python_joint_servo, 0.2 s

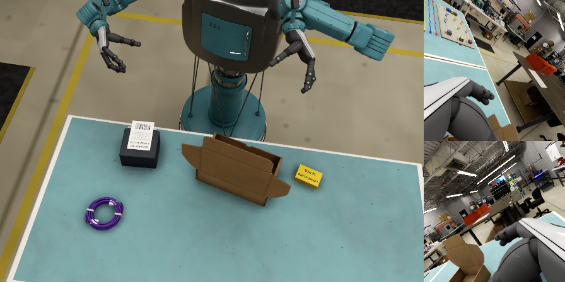R joints 17 50 13 121 105 -54 44, 462 -225 265, -2 98 -22, 100 3 7, 96, tips 15 -12 123, 21 106 124, 4 106 125. L joints 126 60 -74 140 -122 115 5, 474 287 419, 95 -20 -22, -11 -93 35, 96, tips 15 12 123, 21 -106 124, 4 -106 125. Torso joints 253. Base. Camera 1319 325 1365, -51 -15 -85, -35 93 5
right.servo_j([0.293, 0.873, 0.231, 2.113, 1.831, -0.937, 0.771])
right.gripper.move(0.096)
right.move_thumb(0.015, -0.012, 0.123)
right.move_index(0.021, 0.106, 0.124)
right.move_middle(0.004, 0.106, 0.125)
left.servo_j([2.205, 1.056, -1.292, 2.446, -2.123, 2.009, 0.080])
left.gripper.move(0.096)
left.move_thumb(0.015, 0.012, 0.123)
left.move_index(0.021, -0.106, 0.124)
left.move_middle(0.004, -0.106, 0.125)
torso.move(0.253)
base.move(0.000, 0.000, 0.000)

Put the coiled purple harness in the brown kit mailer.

left.servo_j([2.204, 1.054, -1.292, 2.446, -2.124, 2.009, 0.081])
base.move(0.037, 0.047, 0.000)
